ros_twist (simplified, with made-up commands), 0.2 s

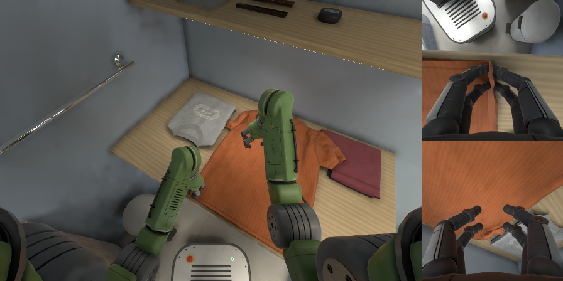R 522 -179 161, 21 0 -98, -17 98 -4, 38, tips 18 -27 146, 18 27 146, -18 27 146, -18 -27 146. L 370 74 23, -1 0 -100, 50 87 0, 0, tips 18 3 147, 18 -12 148, -18 -9 148, -18 7 148. Base. Head 0 54. Camera 105 0 747, 58 0 -81, 0 -100 0

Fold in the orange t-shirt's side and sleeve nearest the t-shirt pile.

right_twist: {linear: {x: 0.038, y: 0.010, z: -0.006}, angular: {x: -0.02, y: -0.04, z: 0.11}}
right_gripper: {position: 0.044}
right_thumb: {thumb_x: 0.000, thumb_y: -0.022, thumb_z: 0.000}
right_index: {index_x: 0.000, index_y: 0.021, index_z: 0.000}
right_middle: {middle_x: 0.000, middle_y: 0.023, middle_z: 0.000}
right_ring: {ring_x: 0.000, ring_y: -0.022, ring_z: 0.000}
left_twist: {linear: {x: 0.000, y: 0.000, z: 0.000}, angular: {x: 0.00, y: 0.00, z: 0.00}}
left_gripper: {position: 0.001}
left_thumb: {thumb_x: 0.000, thumb_y: 0.000, thumb_z: 0.000}
left_index: {index_x: 0.000, index_y: 0.000, index_z: 0.000}
left_middle: {middle_x: 0.000, middle_y: 0.000, middle_z: 0.000}
left_ring: {ring_x: 0.000, ring_y: 0.000, ring_z: 0.000}
cmd_vel: {linear: {x: 0.000, y: 0.000}, angular: {z: 0.00}}
head: {pan: 0.00, tilt: 0.00}
